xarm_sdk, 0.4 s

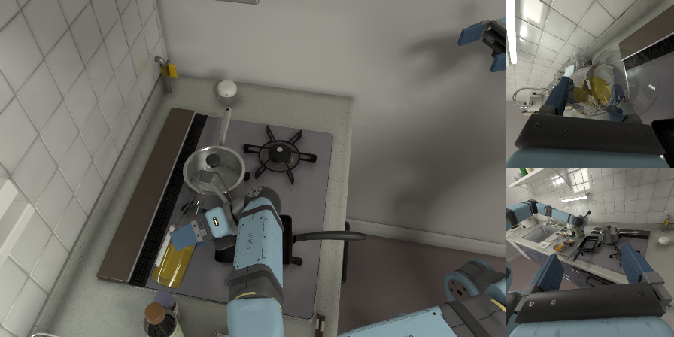R 483 -92 411, 21 97 -7, 98 -22 -4, 94. L 542 627 206, 30 88 -37, 25 -44 -86, 63. Camera 124 743 975, 51 -34 -79, -56 -83 0
right.set_servo_cartesian([482.8, -92.3, 410.7, -149.5, -85.3, 47.1])
right.set_gripper_position(850)
left.set_servo_cartesian([541.7, 627.4, 206.2, -113.1, -20.6, -10.0])
left.set_gripper_position(571)

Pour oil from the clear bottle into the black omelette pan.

right.set_servo_cartesian([482.5, -92.3, 411.5, -150.2, -85.4, 47.7])
left.set_servo_cartesian([518.4, 595.3, 178.8, -112.8, -9.4, -22.9])
left.set_gripper_position(480)
